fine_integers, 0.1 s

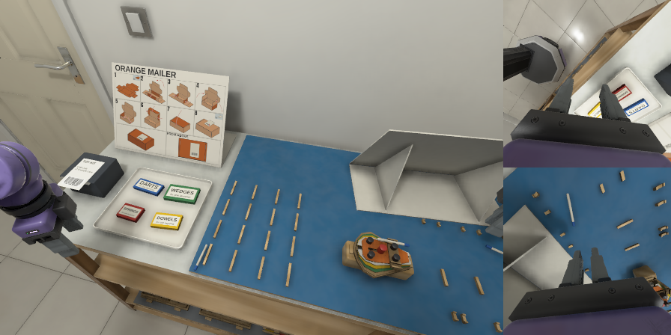R 466 -543 114, 0 1 -100, -88 47 0, 18. L 358 399 146, 0 0 -100, 93 37 0, 50. Base. Camera 130 5 623, 69 4 -72, 6 -100 0
46552,-54256,11421,-16200,26829,145,1846,35783,39886,14593,-17628,-25992,22,4986,0,0,0

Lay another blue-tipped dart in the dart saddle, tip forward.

47065,-58447,7710,-15548,27192,56,1846,35786,39895,14592,-17624,-25984,20,4986,0,3,4
